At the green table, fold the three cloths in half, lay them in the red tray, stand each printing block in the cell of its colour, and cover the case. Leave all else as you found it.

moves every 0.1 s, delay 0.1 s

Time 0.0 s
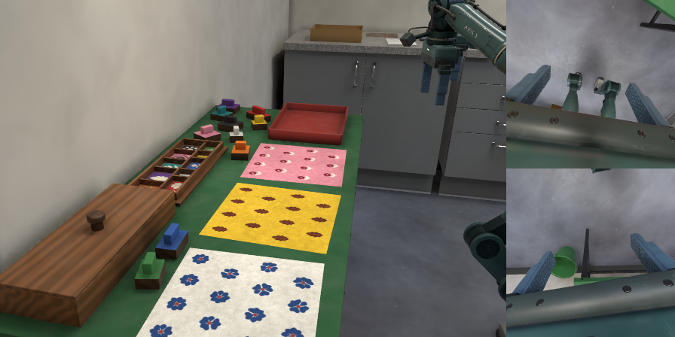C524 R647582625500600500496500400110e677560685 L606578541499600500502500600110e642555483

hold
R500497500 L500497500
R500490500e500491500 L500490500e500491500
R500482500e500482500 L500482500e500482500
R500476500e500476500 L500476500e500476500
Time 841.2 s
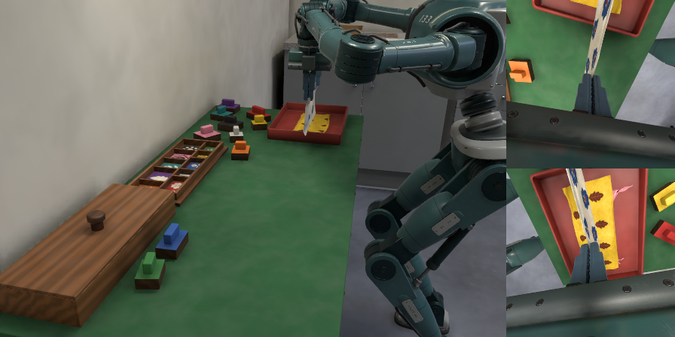C524 R543587615500600500403500523002e575538683 L533587569500600500598500478002e550546498

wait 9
R498500503 L498500503
R496500507 L496500507
R494500510 L494500510
R494500511 L493500511
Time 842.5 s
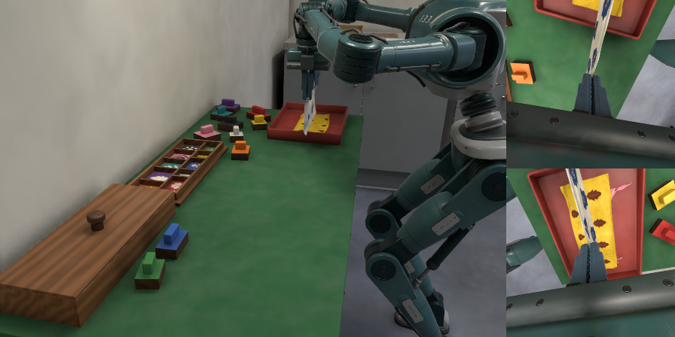C524 R542587617500600500403500523002e575538684 L532587571500600500598500478002e549546499

R494500511 L493500511
R493500513 L493500513500501500500
R492500515500501500500 L492500515
R492500517 L491500516
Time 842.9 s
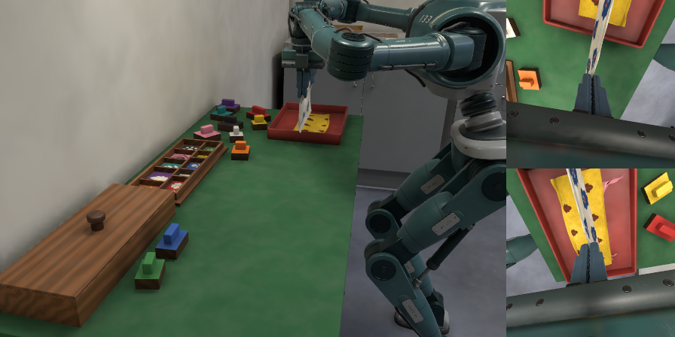C524 R539587622500600500403500523002e577538686 L529587576500600500597500477002e547546504

R491500518 L491500518
R491500519501501500500 L491501519
R491500520 L490501521
R491500522 L490501521500501501500
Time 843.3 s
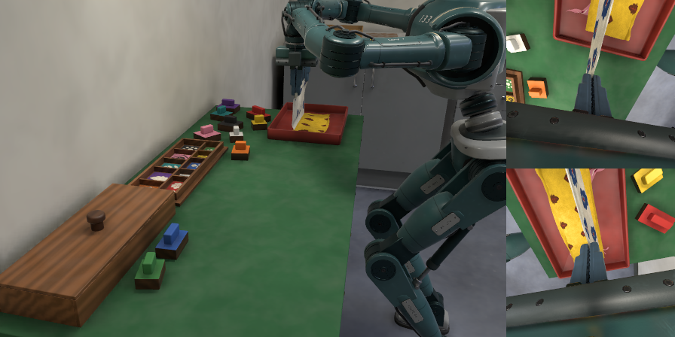C524 R536587629500600500403500525002e579539690 L525587584500600500597500477002e544546512

R491501524 L491501523
R491502525 L492502525
R492503525 L492503525
R493504525 L492503525
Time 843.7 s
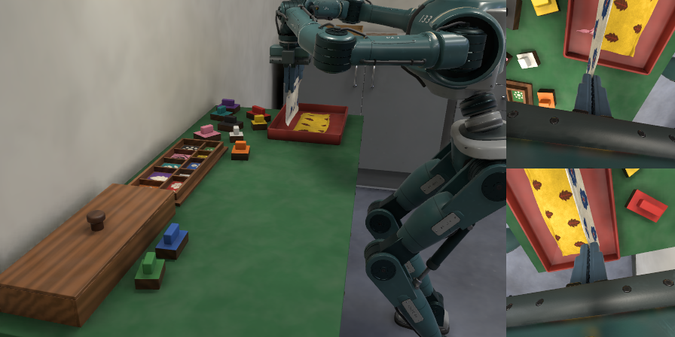C524 R532587639500600500403500525002e582539694 L521587594500600500597500476002e541546521

R493505522 L493504522
R494506520 L494505520
R495506516 L495507516
R496508513 L496508512
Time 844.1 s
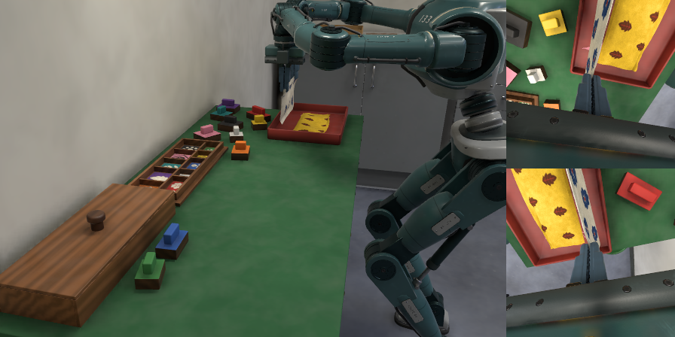C524 R529589648500600500403500525002e584541698 L518589603500600500597500476002e540546531

R496512508 L497512508e500503507
R498517505500500501500 L498517506e500503505
R501519502501500504500e502504503 L501519502501500503500e500507497
R505517500502500507500e507506508 L505517500502500506500
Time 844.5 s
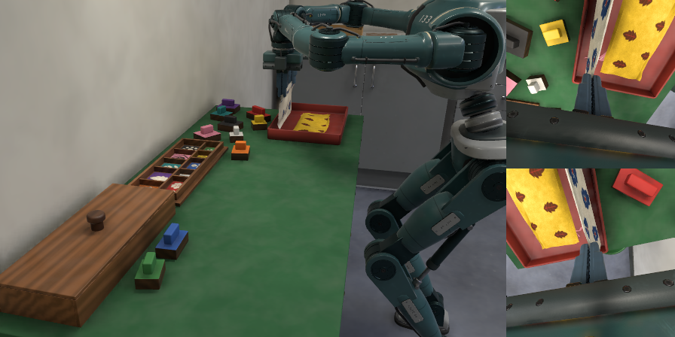C524 R528595652499600500403499525002e586543699 L517595606499600500597501476002e540548535

R510513497502500509500e511504511 L510514497503500509500
R514512496502500509500e512505512 L513512496503500509500
R516512496502500509500 L516512495502500509500
R517510496502500509500 L517511496502500509500
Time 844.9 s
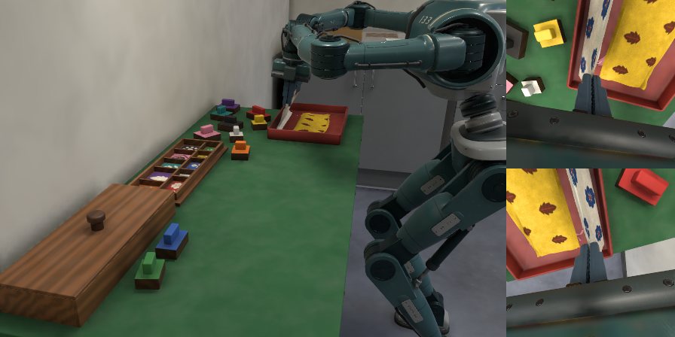C524 R532601651487599504404486525002e590545703 L521601605487599504596514477002e540551530

R518513495502500508500 L518514496502500509500
R517513495502500508500 L516513495502500508500
R517514495502500507500 L517513495502500507500
R517514496502500507500 L517514496502500507500
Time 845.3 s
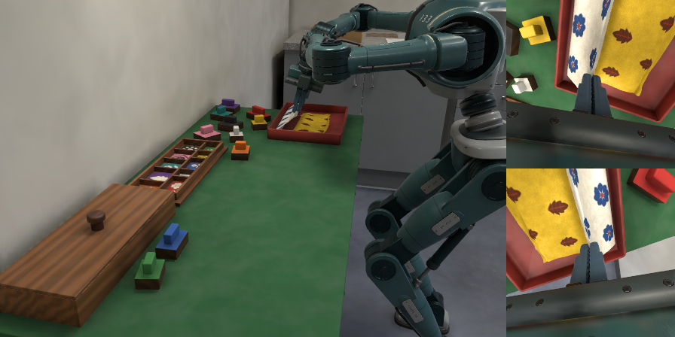C524 R540606649475596507407474524002e594548707 L529606603474596506594526477002e541553525

R516513496501500507500 L516514496502500507500
R516513496501500506500 L516513496501500506500
R515512496501500505500 L515512496501500505500
R514511496501500504500 L513511496501500504500
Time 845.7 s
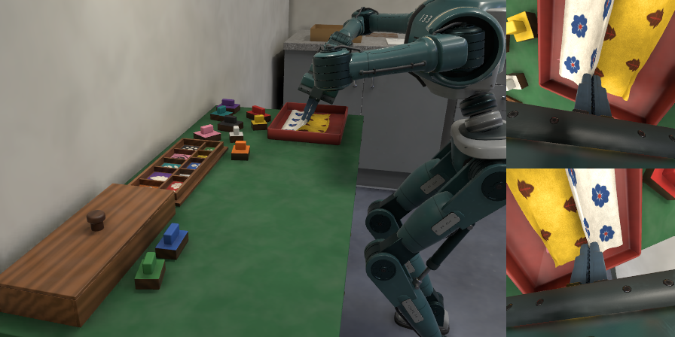C524 R546611647466594508409465523002e597551709 L535611602466594509591535478002e542557523

R513510497501500504500 L512510496501500504500
R512509497501500503500 L511509497500500503500
R510509498501500503500 L510508498500500503500
R509507498 L509508498501500502500
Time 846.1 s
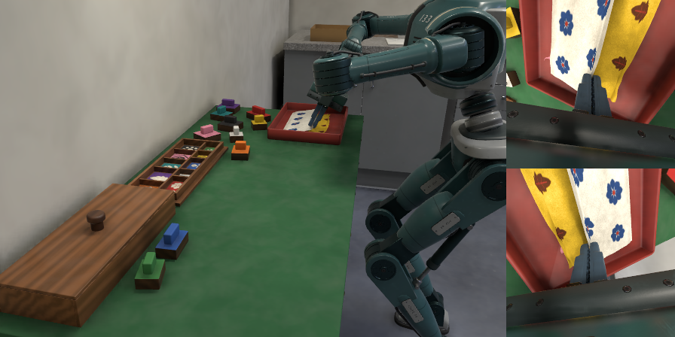C524 R551616646461592510411460523002e598554710 L540616601461591510589540478002e542560523

R508506498501500502500 L508507498501500502500
R507505498501500502500e498501498 L507505498500500502500
R504504498 L505503499e499499503
R501501499 L502501499500500501500
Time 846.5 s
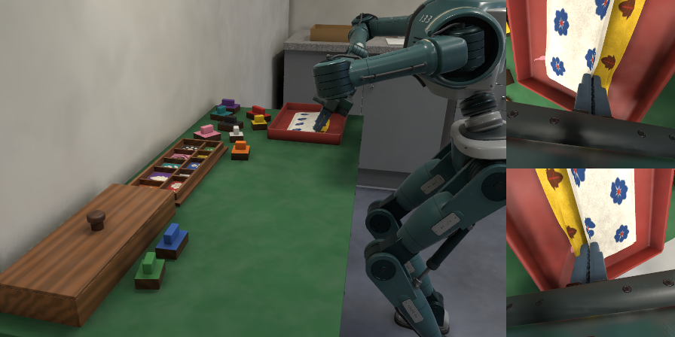C524 R555619645458590511413456522002e598556710 L544619600458590510587543478002e542562523

L500500500
hold
hold
hold
R500500501
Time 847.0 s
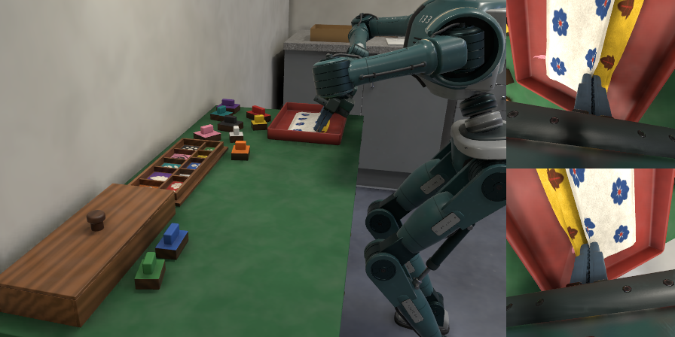C524 R555619645458590511413456522002e598556710 L544619600457590510587544479002e542561524

hold
hold
hold
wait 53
R500500500500500500515 L500500500500500500514
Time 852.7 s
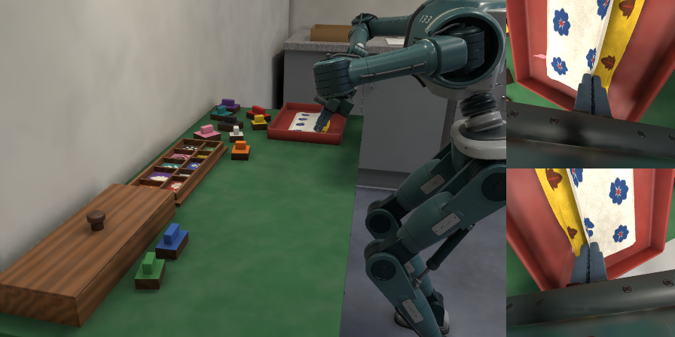C524 R555619645458590511413457522002e598556710 L544619600457590510587544478002e542561524

R500500500500500500505 L500500500500500500505
R500500500500500500504 L500499500
R500499500
R500499500500500500507 L500498500500500500510
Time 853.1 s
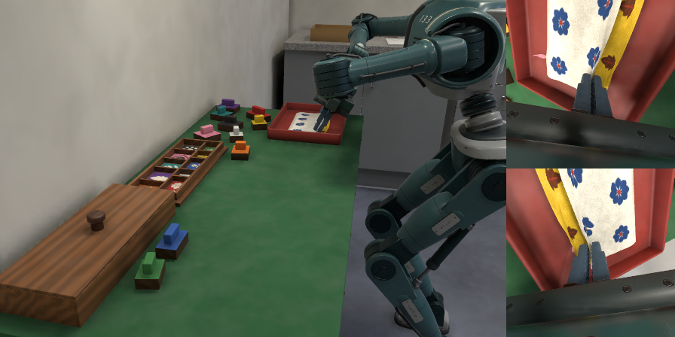C524 R555619645458590511413457522006e598556710 L544619600457590510587544478004e542561524

R500498500 L500498500
R501496500500500500507 L501496500500500500517
R504490500499500499500 L503491499500500498500
R505484500499500495503 L504484499499500495503
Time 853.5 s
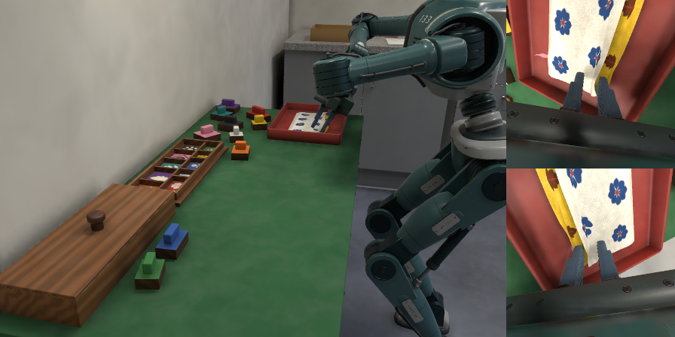C524 R555618645458590511413457522021e598555710 L544618600457590510587544478021e542561524

R503478500498500490500 L503478499497500490500
R501475500497501486500 L501474499496499486500
R499475500496501483500 L499474500496499483500
R498478500496501485503 L499478500496499485503
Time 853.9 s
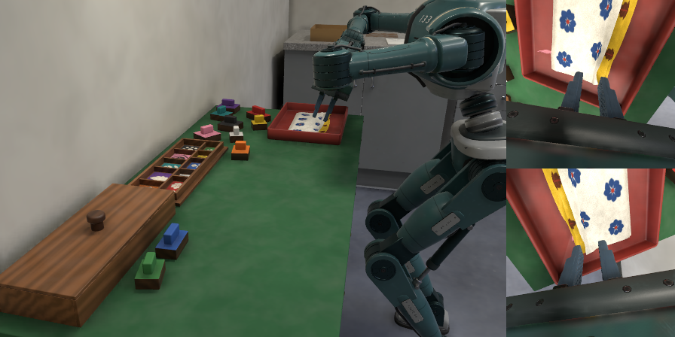C524 R556609645470595508408469524024e598550711 L545609599470595507592531478024e541556523

R497483500496503490500 L499483498498496490500
R497488500498506495500 L500488495499494495500
R497491500499507498500 L500491492500493497500
R497492500499507498500 L499492489500493498500
